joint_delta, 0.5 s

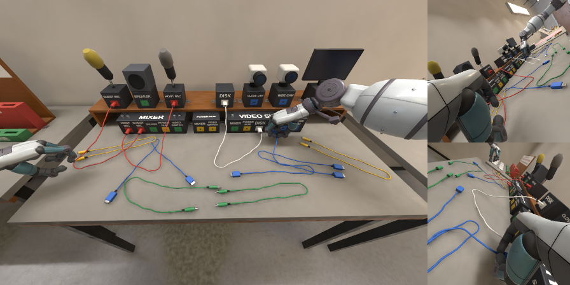R joints 121 63 -97 96 121 -54 -62, 734 -283 33, 7 6 -100, 16 98 7, 0, tips 24 47 133, 28 67 135, 9 54 85. L joints 124 104 -106 107 158 -45 -90, 550 510 67, 32 -39 -86, -54 68 -50, 9, tips 24 -37 133, 26 -79 136, 8 -54 93. Torso joints 328. Base. Head 0 45. Camera 247 0 480, 71 0 -71, 0 -100 0

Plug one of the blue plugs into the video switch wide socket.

R495481501476492493493501t500504499i500496498m500501498 Lt500500500i500500500m500500499 B500500500
